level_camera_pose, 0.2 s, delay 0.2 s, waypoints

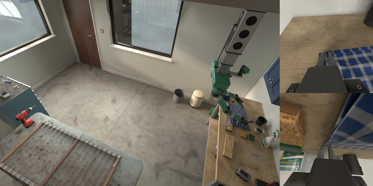R 1543 1672 1027, 70 69 -18, 25 0 97, 12. L 1664 1672 1436, 69 68 -24, -32 0 -95, 12. Base. Camera 2569, 2 70 71, 100 -3 0
R886918507570569482525500597012 L916918609569568476468500405012 B500500500

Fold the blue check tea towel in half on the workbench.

R884909508570569481526500597040 L914910610569568476467500406040
